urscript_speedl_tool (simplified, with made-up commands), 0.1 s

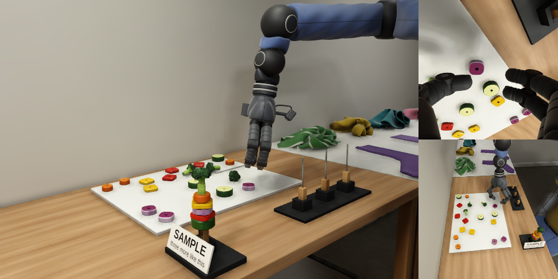R 99 273 912, -19 97 -17, -3 -17 -98, 47, tips 0 -35 158, 15 34 160, -15 34 160. Camera 349, -1 21 98, 100 4 0

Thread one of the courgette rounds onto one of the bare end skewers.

speedl(in_tool([-0.138, 0.025, 0.051, 0.31, 0.46, -0.84]), a=5)
rq_move(177)
set_thumb([0.000, 0.000, 0.000])
set_index([0.000, 0.000, 0.000])
set_middle([0.000, 0.000, 0.000])
